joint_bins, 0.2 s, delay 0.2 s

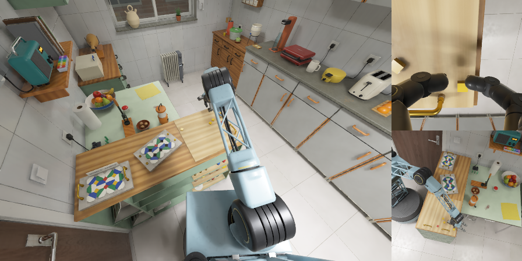R joints -13 67 -18 61 21 55 -26, 926 56 54, -1 0 -100, 94 33 -1, 23, tips 0 -24 158, 30 125 157, 0 22 160, -30 124 157. Torso joints 623. Base. Camera 16 200 907, 61 -3 -79, -4 -100 0

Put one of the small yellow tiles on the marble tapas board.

131 132 128 121 127 131 127 38 128 128 128 128 128 128 128 128 128 128 128 128 128 128 128 128
